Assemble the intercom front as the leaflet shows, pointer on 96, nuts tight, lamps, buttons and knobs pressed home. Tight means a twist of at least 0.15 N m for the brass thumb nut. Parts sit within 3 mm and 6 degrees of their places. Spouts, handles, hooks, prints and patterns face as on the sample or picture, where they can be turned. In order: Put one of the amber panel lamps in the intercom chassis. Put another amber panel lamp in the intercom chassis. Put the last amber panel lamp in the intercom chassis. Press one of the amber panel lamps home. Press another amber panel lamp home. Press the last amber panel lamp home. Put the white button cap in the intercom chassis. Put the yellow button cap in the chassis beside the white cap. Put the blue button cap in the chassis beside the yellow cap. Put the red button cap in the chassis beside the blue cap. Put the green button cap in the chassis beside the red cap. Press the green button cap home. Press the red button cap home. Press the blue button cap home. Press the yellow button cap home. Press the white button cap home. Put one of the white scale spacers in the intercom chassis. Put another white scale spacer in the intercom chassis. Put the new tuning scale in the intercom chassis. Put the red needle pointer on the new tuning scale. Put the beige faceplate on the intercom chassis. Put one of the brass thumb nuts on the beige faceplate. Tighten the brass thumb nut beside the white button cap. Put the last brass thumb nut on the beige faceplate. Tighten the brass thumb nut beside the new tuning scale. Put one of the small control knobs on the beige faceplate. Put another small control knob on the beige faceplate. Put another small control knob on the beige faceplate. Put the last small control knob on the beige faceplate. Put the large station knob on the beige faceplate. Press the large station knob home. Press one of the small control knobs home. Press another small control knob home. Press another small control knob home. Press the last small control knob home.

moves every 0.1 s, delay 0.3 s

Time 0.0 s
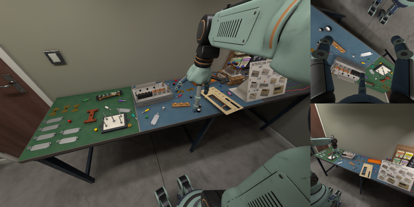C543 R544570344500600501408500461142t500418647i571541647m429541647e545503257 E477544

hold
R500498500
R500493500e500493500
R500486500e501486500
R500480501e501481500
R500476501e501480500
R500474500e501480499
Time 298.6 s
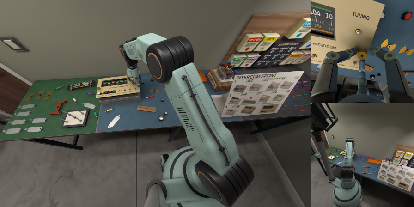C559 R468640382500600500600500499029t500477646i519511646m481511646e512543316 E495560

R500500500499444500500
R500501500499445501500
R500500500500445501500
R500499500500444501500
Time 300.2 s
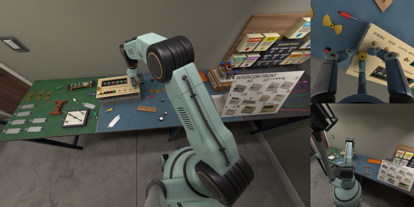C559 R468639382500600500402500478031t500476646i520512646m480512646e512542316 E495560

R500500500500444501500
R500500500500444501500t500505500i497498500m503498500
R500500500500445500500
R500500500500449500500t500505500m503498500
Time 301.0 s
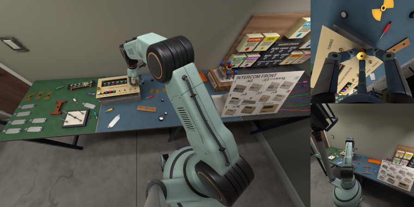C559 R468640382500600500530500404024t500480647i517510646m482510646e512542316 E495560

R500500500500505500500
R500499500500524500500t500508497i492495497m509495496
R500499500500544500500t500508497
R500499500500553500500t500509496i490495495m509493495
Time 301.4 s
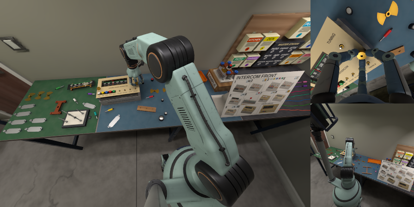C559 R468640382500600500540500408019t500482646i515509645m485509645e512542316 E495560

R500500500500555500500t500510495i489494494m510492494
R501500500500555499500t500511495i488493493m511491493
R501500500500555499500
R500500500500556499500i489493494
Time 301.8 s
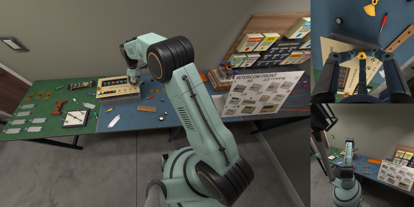C559 R467640382500600500484500401019t500482646i515509645m486510645e512542316 E495560

R501499500501556500500
R501499500501556500500
R501500500500555499500
R501500500500555499500
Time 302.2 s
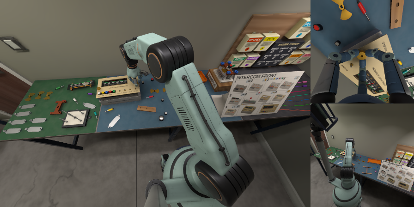C559 R467640382500600500416500446018t500483646i514509645m486509645e512543316 E495560

R501499499500555500500
R501499499500555500500
R502500499500555500500
R501500499500555499500
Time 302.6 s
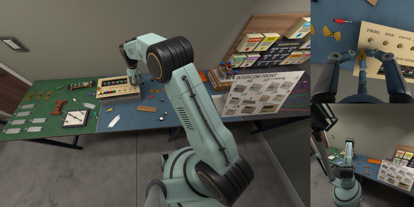C559 R467640382500600500404500526018t500483646i514509645m486510645e512543316 E495560

R501500499500555499500
R501500499500555500500
R501500499500556500500
R501500499500556499500m510489494
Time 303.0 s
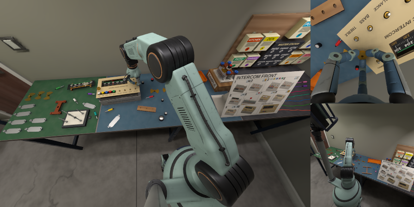C559 R467640382500600500456500590018t500483646i514510645m486510645e512543316 E495560

R501500499500556499500
R501500499500555500500
R501500498500556500500
R501500498500555499500
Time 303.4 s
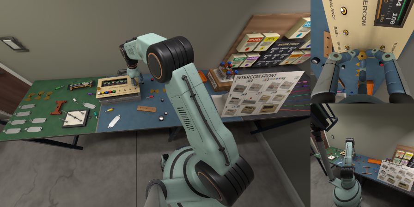C559 R467640382500600500538500593018t500483646i514509645m486510645e512543316 E495560

R500500499500555499500
R500500499500556499500i487493493
R500500499501556500500t500508496i490495495m507493495
R500500499501556500500t500503499i497498499m503498499
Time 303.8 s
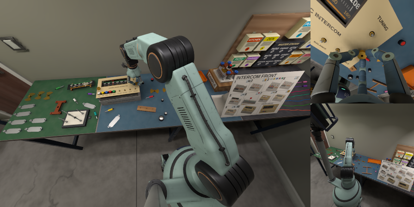C559 R468640382500600500594500534018t500482646i515509645m487509645e512543316 E495560

R500500499500552499500t500499500i501500500m499501500
R500500499500531499500t500497500i503502500m497502500
R500500500500511500500
Ri502502500
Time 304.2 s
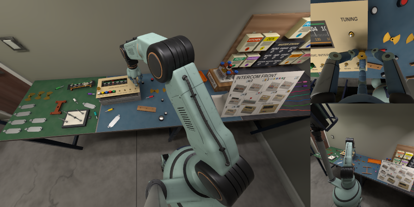C559 R468640382500600501587501452019t500482646i515509645m486509645e512542316 E495560

Rt500499500m498501500
R500500500500496500500t500498500i502501501m498501501
R500500500500476500500m497500501
R500500500500456500500i502501501
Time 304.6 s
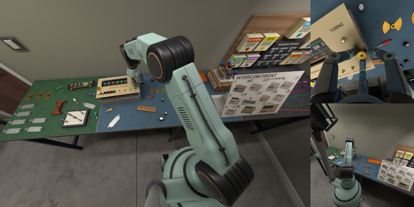C559 R468640382500600500570500429025t500479646i517510645m483511645e512542316 E495560

R500500500500447500500
R500500500499444501500
R500500500499444501500m499501500
R500500501500445500500
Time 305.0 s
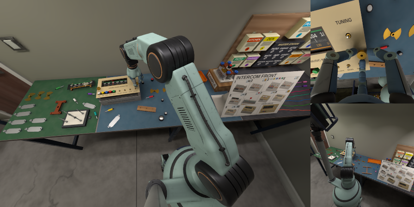C559 R468640382500600500590500457029t500477646i519511646m481511646e512542316 E495560

R500500500500445500500
R500500500499444501500
R500500500499445501500
R500500500500445500500
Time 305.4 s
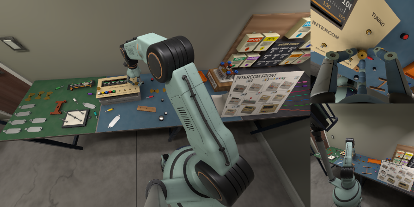C559 R468640382500600500592500539030t500477646i520512646m480512646e512543316 E495560

R500500500500444500500
R500500500500445501500
R500500500499445501500
R500500500500445500500
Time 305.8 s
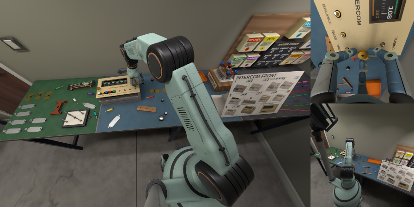C559 R468640382500600500532500595030t500477646i520512646m480512646e512543316 E495560

R500500500500444500500
R500500500500444500500
R500500500499445500500
R500500500499445500500
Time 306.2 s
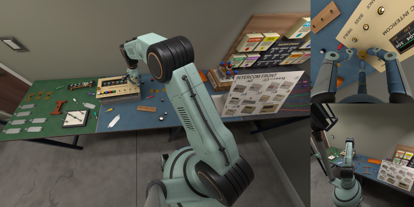C559 R468640382500600500451500587030t500477646i520512646m480512646e512543316 E495560

R500500500500445501500
R500500500500444501500
R500500500500444500500
R500500500500444500500
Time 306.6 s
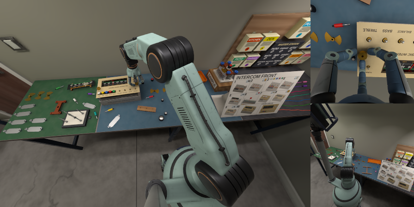C559 R468640382500600500402500521030t500477646i520512646m480512646e512543316 E495560

R499500500500445500500
R500500500499445500500
R500500500499445500500
R500500500500445501500t500504500i496498500m504498500
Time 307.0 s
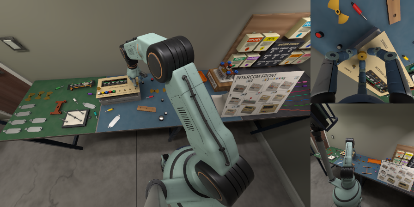C559 R468640382500600500420500440030t500477646i520512646m480512646e512542316 E495560

R500500500500444501500
R500500500500448500500t500504500i496498500m504498500
R500500500500468500500t500499500i499500500m500499500
Rt500503499i496497498m504497498
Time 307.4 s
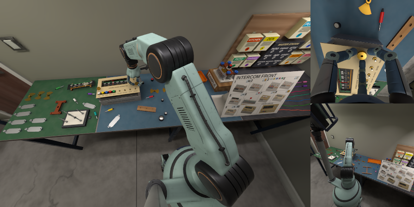C559 R467640382500600500491500400029t500478646i519511646m480512646e512543316 E495560

Rt500508496i491494495m509495495
R500500500500500500500t500506498i493496497m507496497
Rt500507497i493496496m507496496
R500500500500504500500t500507497i492496496m508495496
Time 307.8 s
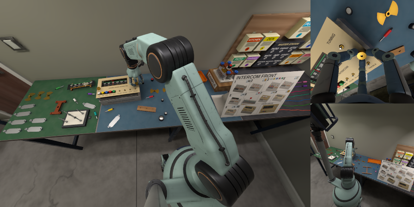C559 R468640382500600500539500408022t500480646i516509646m483509646e512543316 E495560

R500500500500523500500
R500499500500544500500t500507497
R500500500500554500500t500508497i491495496m509494496
R500500500500555499500t500509496i489495494m511493494
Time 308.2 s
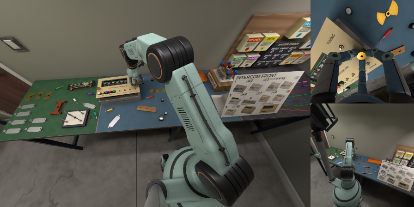C559 R468640382500600500537500407019t500481646i514508645m485509645e512543316 E495560

R500499500500555499500t500510496i488494494m512492494
R500500500501556500500
R500500500501556500500t500509496
R500500500500555499500
